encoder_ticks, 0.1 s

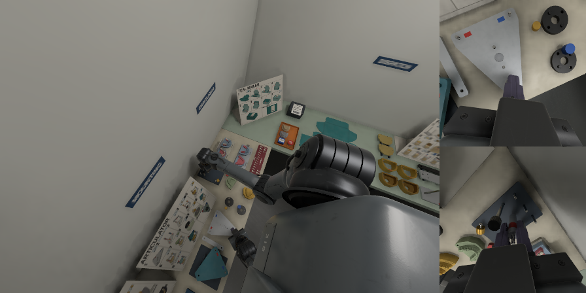R joints 0 1 12 77 -6 -77 -67, 409 -325 88, 0 0 -100, 87 -49 0, 17. L joints -17 7 -73 76 37 -37 7, 107 -69 42, 34 -22 -91, -55 -84 0, 0. Torso joints 744. Base. Camera 188 -58 1018, 21 -43 -88, -90 -43 0
2047,2064,2181,2924,1980,1172,1291,17,1851,2130,1215,2912,2470,1627,2133,0,744,0,0,2048

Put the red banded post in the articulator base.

2002,2053,2193,2997,1969,1144,1290,0,1852,2128,1217,2905,2465,1632,2137,0,743,0,0,2048
